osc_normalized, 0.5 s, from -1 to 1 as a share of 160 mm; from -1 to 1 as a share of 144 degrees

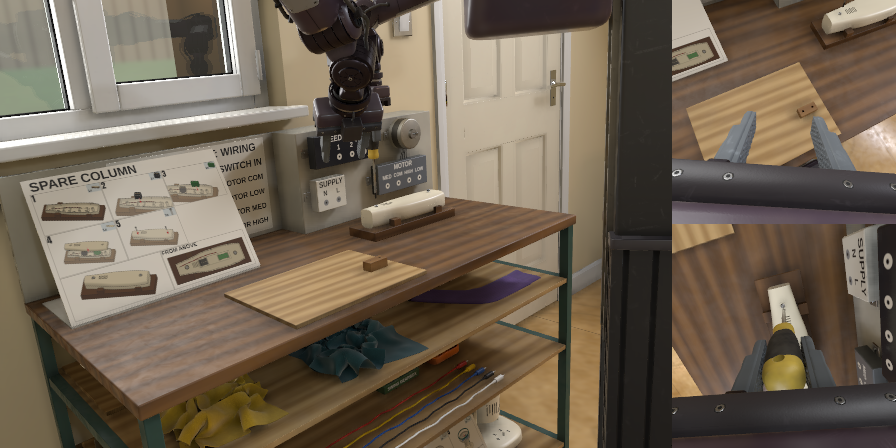R 446 -488 1003, 1 0 -100, 77 -64 1, 33. L 379 -80 1027, 33 -57 -75, -86 -50 0, 55. Base. Camera 17 939 1182, 34 -90 -26, -94 -33 -8

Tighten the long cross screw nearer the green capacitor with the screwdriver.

[-0.158, -0.252, 0.189, -0.004, 0.003, 0.315, 0.99, 0.000, 0.000, 0.000, 0.000, 0.000, 0.000, 0.01, 0.000, 0.000, 0.000]
